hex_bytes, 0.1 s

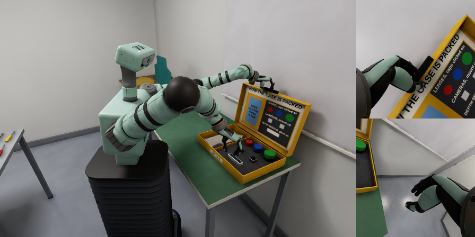R 202 492 634, 0 100 0, 86 0 -51, 26, tips 13 20 104, 18 58 105, 4 59 105. L 520 383 1059, 41 91 4, -91 41 -7, 17, tips 13 -25 103, 18 -55 105, 4 -55 105. Base. Camera 1556, -2 46 89, 100 4 0

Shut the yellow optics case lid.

800800800800800800AB18008008008008008008008008008168407D37EB8037FEE847F884F81E8017C58138007F0805800800800
